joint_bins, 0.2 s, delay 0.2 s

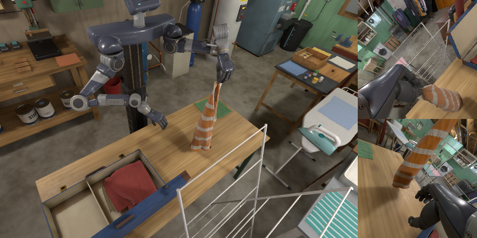R joints 76 51 -121 122 24 -46 24, 378 -79 284, 13 11 -99, 76 63 17, 52, tips 15 13 125, 21 80 126, 4 80 126, -13 81 122, -28 82 109. L joints 36 98 -50 81 73 -98 25, 558 173 653, 0 0 -100, -97 26 0, 0, tips 15 -37 125, 21 -52 126, 5 -49 126, -13 -47 122, -27 -49 109. Torso joints 797. Base. Camera 1055 -545 1235, -50 46 -73, 61 79 9

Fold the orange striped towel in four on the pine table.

128 128 128 128 128 128 128 138 128 128 128 128 128 128 128 128 128 128 128 128 128 128 128 128 128 128 128 128 128 128 0 128 128 128 128 128 128 128 128 128 128 128 128 128 128 128 128 128 128 128
